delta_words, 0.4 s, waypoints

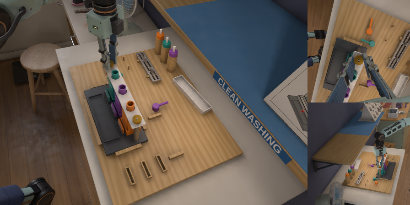R -108 513 583, 0 100 0, 50 0 87, 25. Base. Camera 671, 6 78 62, 100 -8 0

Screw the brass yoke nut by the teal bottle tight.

R up 1 near 1 cw 54 close 9 B500500500
